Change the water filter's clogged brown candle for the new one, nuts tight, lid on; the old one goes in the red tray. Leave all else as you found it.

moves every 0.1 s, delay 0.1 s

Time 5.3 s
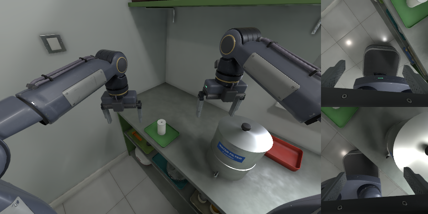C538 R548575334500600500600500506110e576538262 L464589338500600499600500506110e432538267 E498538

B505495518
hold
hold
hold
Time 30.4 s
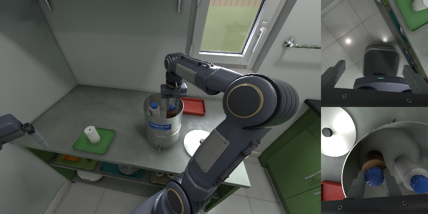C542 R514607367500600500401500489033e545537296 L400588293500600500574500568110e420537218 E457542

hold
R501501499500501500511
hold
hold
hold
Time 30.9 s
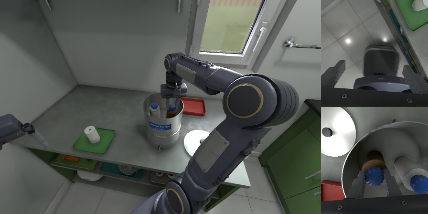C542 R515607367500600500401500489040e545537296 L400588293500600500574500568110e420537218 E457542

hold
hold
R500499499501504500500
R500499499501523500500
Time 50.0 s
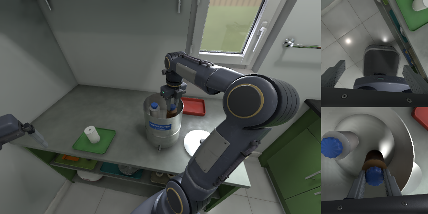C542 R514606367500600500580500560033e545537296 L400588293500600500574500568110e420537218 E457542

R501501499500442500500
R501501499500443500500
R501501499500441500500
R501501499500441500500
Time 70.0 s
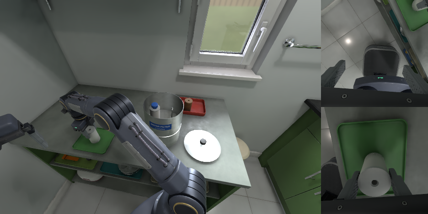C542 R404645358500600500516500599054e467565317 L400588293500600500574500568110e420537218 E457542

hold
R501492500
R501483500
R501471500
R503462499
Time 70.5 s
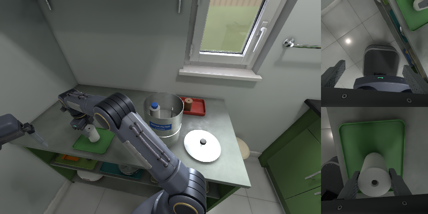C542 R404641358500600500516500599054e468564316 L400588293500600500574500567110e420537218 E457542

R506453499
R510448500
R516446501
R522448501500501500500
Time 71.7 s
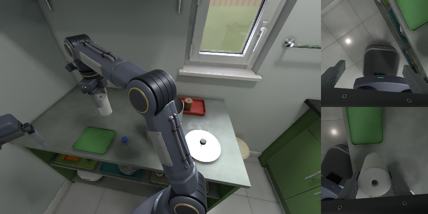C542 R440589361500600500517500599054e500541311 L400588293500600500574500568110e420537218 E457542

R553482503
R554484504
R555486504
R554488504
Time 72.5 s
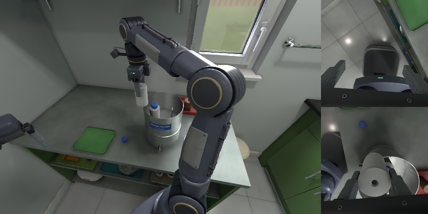C542 R482579364500600500517500598054e529536305 L400588293500600500574500568110e420537218 E457542

R555494503
R554496503
R549500503
R541504502
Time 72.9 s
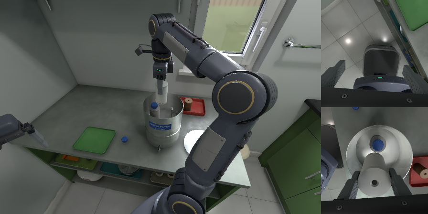C542 R504578366500600500517500598054e541537300 L400588293500600500574500568110e420537218 E457542

R528509501
R517511500
R508508499
hold
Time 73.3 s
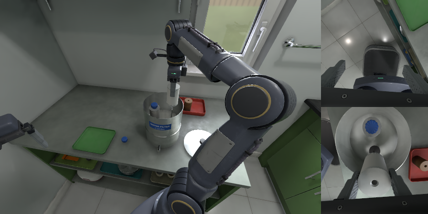C542 R515582367500600500517500598054e547538297 L400588293500600500574500568110e420537218 E457542

hold
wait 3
R499498498
hold
hold
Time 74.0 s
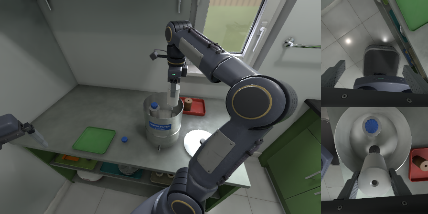C542 R514582367500600500517500598054e547538297 L400588293500600500574500567110e420537218 E457542

hold
R500506499
R501512500
R501513500
R501510499
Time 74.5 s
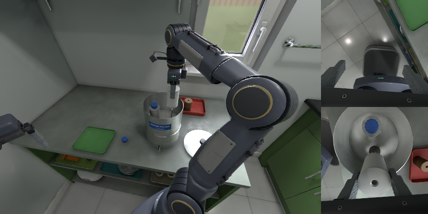C542 R514585367500600500517500598054e548538297 L400588293500600500574500568110e420537218 E457542

R500508498
R500506499
R500506499
R500505499
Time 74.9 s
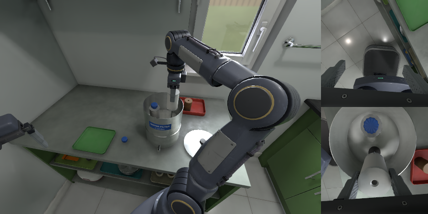C542 R514590367500600500517500598054e548538297 L400588293500600500574500568110e420537218 E457542

R501502498
hold
hold
hold
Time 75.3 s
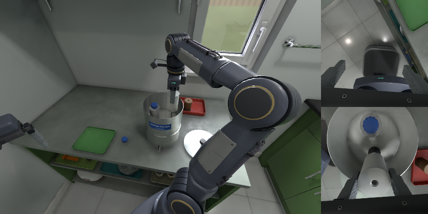C542 R515591367500600500517500598054e549538296 L400588293500600500574500567110e420537218 E457542

R500510499
R500523499
R500534499
R500536499
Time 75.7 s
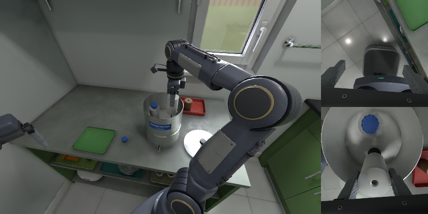C542 R515598367500600500517500598054e548538296 L400588293500600500574500568110e420537218 E457542

R500534498
R501529498
R500522499
R500516499
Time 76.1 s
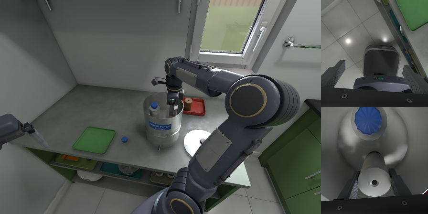C542 R515612367500600500517500598054e547538297 L400588293500600500574500568110e420537218 E457542

R500511499
R501508498
hold
hold
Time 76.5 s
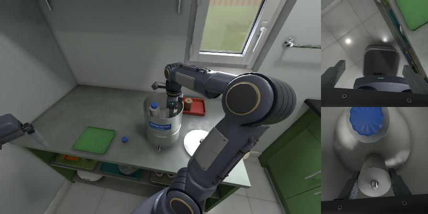C542 R514616367500600501517499598054e546538298 L400588293500600500574500568110e420537218 E457542

hold
R501502499499500500514
hold
hold
hold
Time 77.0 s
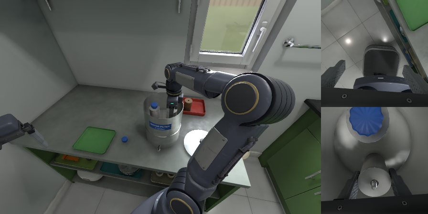C542 R515616367500600500517500598054e545538298 L400588293500600500574500567110e420537218 E457542

hold
R500499498
R500492498
R500482498
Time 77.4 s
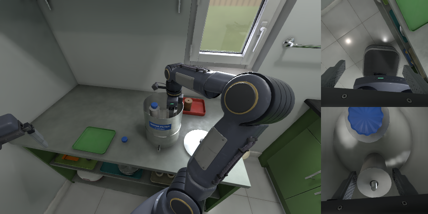C542 R515616367500600500517500598068e546538298 L400588293500600500574500568110e420537218 E457542

R500469499
R500458499
R497454499500498500500
R493457498500495500500
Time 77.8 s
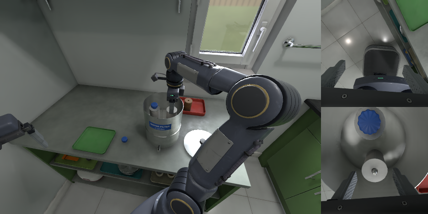C542 R514603367500600500517500599068e548538297 L400588293500600500574500567110e420537218 E457542

R482466496500492499478
R469474494500490499500
R457484492500488500500
R450493491500487500500
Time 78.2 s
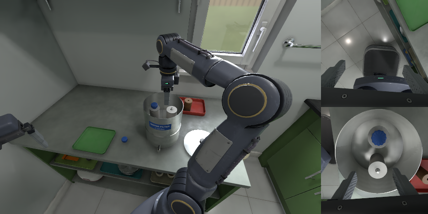C542 R505590366500600500505500600068e546538298 L400588293500600500574500568110e420537218 E457542

R449503490500487500500
R448512490500487501500e472496508
R451520491500487501500e471497507
R454526491500487501500
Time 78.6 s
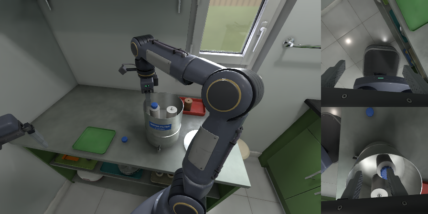C542 R484593362500600500486500599046e536537302 L400588293500600500574500567110e420537218 E457542

R457532492500487500500
R460535493500487500500
R462539493500487501500
R466540494500488501500
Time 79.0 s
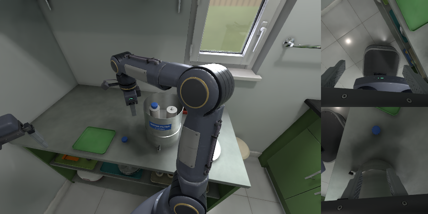C542 R466607359501600499468501595046e523536306 L400588293500600500574500567110e420537218 E457542

R469543494501487501500
R473545495501487501500
R477548495500487500500
R480549496500487500500
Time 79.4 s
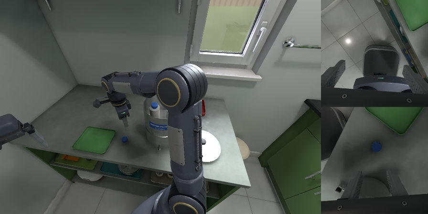C542 R452628357501600500449501586046e508540312 L400588293500600500574500568110e420537218 E457542

R485547497500488501500
R491543498500489501500
R496535499500492501500e482509508
R498527499501494501500e485507506
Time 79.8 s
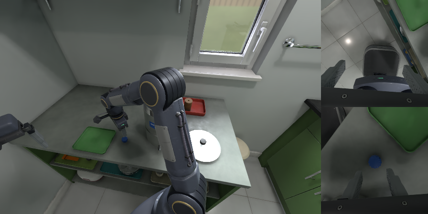C542 R448644356500600499437501578046e501543316 L400588293500600500574500567110e420537218 E457542

R499517499501496500500
R501507499
R501501499500499500500
hold
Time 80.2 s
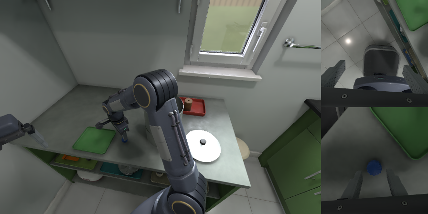C542 R447651356500600500433500575046e497546318 L400588293500600500574500568110e420537218 E457542

hold
R501510500
R501521500
R501525500
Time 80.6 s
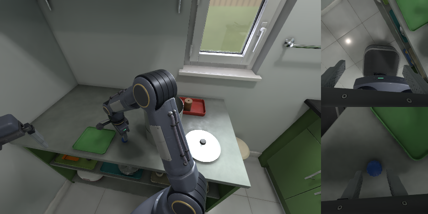C542 R447654357500600500433500574046e496546318 L400588293500600500574500568110e420537218 E457542

R501520500500500501500
R501512500
hold
R500500499
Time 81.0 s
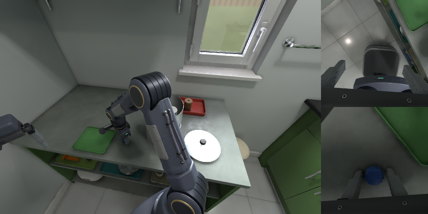C542 R447661357500600500433500574046e493549321 L400588293500600500574500568110e420537218 E457542

R501499499500500500476
hold
hold
hold
hold
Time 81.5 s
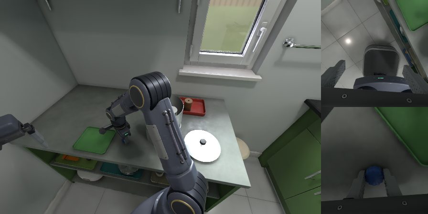C542 R448661357500600500433500574033e493549321 L400588293500600500574500567110e420537218 E457542

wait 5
R500500500
hold
R501500500
hold
hold
R501493500
R501484500500499500500
R501472499500495500500
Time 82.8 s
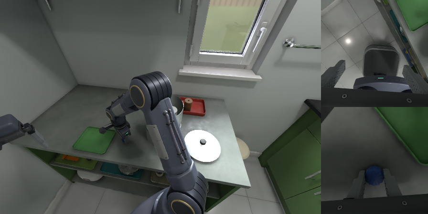C542 R448659357500600500433500574033e494549321 L400588293500600500574500568110e420537218 E457542

R501463499500492500500
R503453500500489500500
R505447500500488500500
R508443500500487500500
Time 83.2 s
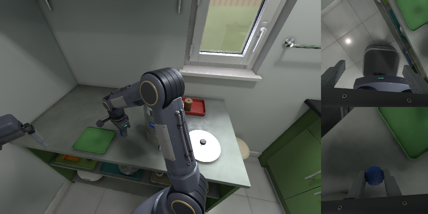C542 R449640357499600500423500563033e504543316 L400588293500600500574500567110e420537218 E457542

R510445501500487500500
R513446502500487500500
R517448502500487500500
R522449503500487500500
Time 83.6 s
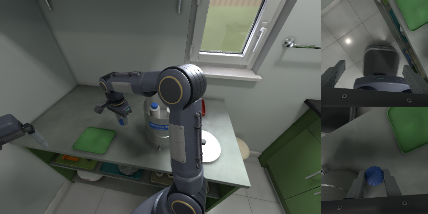C542 R453620358499600500413500550033e512540313 L400588293500600500574500568110e420537218 E457542

R528451504500487500500
R534456505500488499500
R539461505500487499500
R544470506500487500500
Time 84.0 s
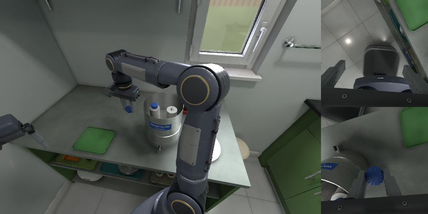C542 R467599360500600500405500531033e526537308 L400588293500600500574500567110e420537218 E457542

R550476507500487500500
R553485508500487500500
R554492508500487500500
R555500508500487500500
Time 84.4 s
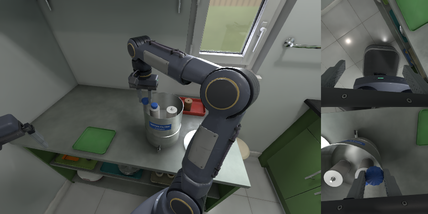C542 R489592364499600500401499512033e538537303 L400588293500600500574500568110e420537218 E457542

R553504507500488499500
R548507506500489499500
R540508506501490500500
R531508504501492500500
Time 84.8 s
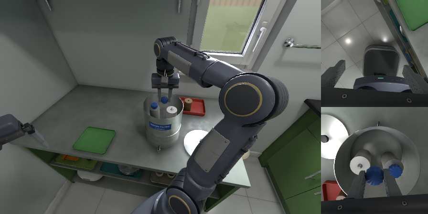C542 R507594366499600499400499497033e544538299 L400588293500600500574500568110e420537218 E457542

R523506502500494500500
R513503501
hold
hold
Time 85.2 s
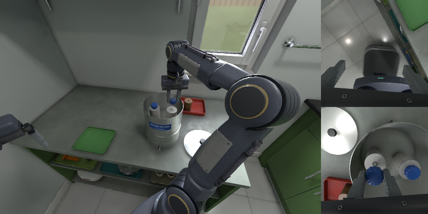C542 R515597368499600499400499490033e547538296 L400588293500600500574500567110e420537218 E457542

hold
hold
hold
R500499498
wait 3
R499506498
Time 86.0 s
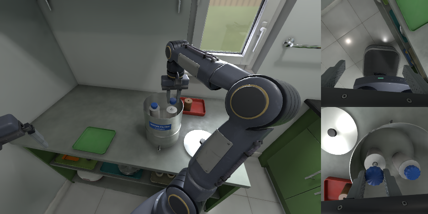C542 R515597368499600500400499490033e547538296 L400588293500600500574500567110e420537218 E457542

R499513498501500499500
R500515498
R500512499
R500509499
